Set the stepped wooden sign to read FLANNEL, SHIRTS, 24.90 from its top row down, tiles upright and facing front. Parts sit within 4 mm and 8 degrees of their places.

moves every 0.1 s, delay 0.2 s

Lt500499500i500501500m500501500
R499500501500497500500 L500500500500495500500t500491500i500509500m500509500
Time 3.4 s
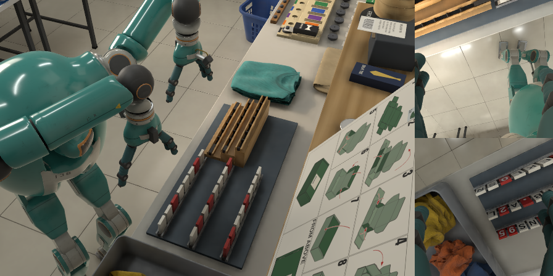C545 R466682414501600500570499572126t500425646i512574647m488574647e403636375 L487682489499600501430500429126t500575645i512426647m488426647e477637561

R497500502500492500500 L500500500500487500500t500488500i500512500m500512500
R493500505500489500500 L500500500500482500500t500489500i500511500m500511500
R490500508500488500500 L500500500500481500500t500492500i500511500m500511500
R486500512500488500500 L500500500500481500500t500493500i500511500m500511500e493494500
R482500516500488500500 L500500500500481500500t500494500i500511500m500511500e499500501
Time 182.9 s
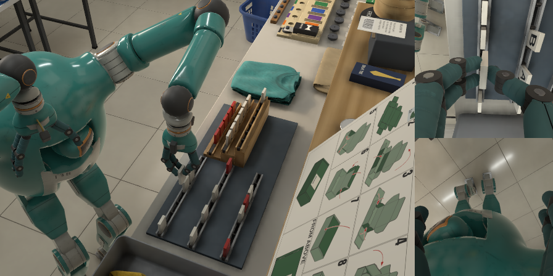C545 R407679418500600500421500439126t500425645i512574647m488574647e367634357 L484708435499600500592501462003t500510645i512491647m488490646e504636506

L531480539
L532485540501500500500e495511541
L533490542501500501500e494513539
L534495543
L534499543
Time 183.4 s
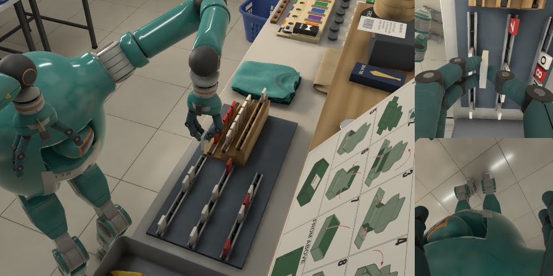C545 R408679419500600500421500439126t500425645i512574647m488574647e367634357 L500696455499600500592501462002t500510645i512490647m488490646e503641530

L534502542
L534501542501500500500
L534501543
L535501543
L534501543501500500500
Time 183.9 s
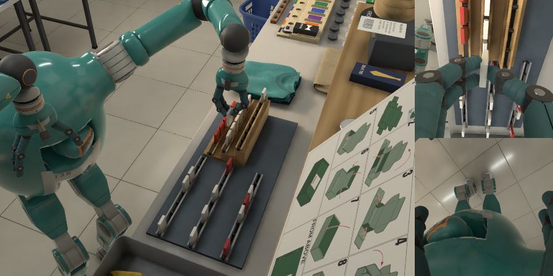C545 R408679419500600500421500439126t500425645i512574647m488574647e367634357 L518694478498600500592502462002t500510645i512490647m488490646e499651548

L534501542
L532500540
L529501537501500500500
L521501527
L514500516
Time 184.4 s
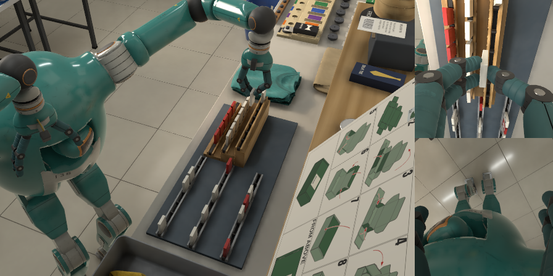C545 R408679419500600500421500439126t500425645i512574647m488574647e367634357 L536695501497600501592503462002t500510645i512490647m488490646e494657558

L506500507
L502500502
hold
hold
L500510500
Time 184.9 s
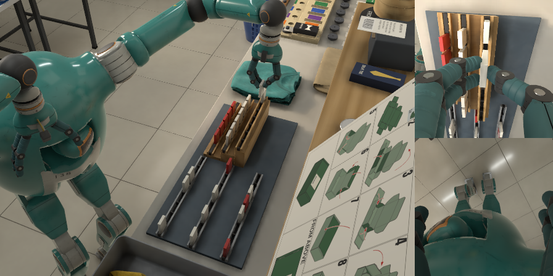C545 R408679419500600500421500439126t500425645i512574647m488574647e367634357 L543695510497600501592503462002t500510645i512490647m488490646e493658559

L500519500499499500500
L500523501
L500523501
L500518500
L500513500
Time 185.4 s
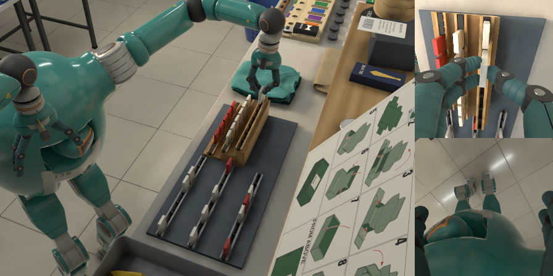C545 R408679419500600500421500439126t500425645i512574647m488574647e367633357 L543703510497600500593503463002t500510645i512490647m488490646e492659560

L499510500e500506502
L499508500e500505501
L500504500
hold
hold
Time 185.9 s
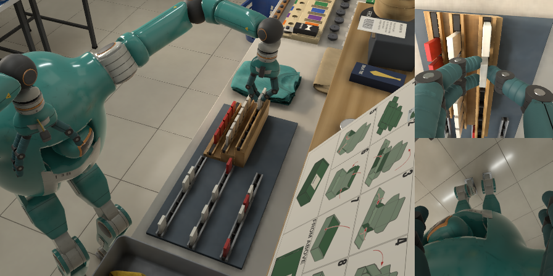C545 R408679419500600500421500439126t500425645i512574647m488574647e368634357 L543709510497600500593503463002t500510645i512490647m488490646e492661561

L500500500
Lt500489495i500509496m500509497
Lt500496498i500503499m500503499
L500499500t500501500i500499500m500499500
Lt500502500i500498500m500498500
L500499500t500503500i500497500m500497500
L500498500t500504500i500496500m500496500
L500497499t500506500i500493500m500494500
